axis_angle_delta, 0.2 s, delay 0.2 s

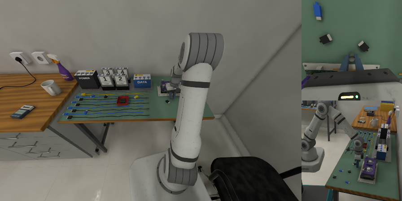R 524 -173 23, 0 0 -100, 9 100 0, 17. Camera 2 131 590, 67 -17 -72, -24 -97 0

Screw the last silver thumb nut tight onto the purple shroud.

position: 0.3 -0.4 5.4; rotation: 0.00 0.00 1.00 18.9; gripper: 0.0
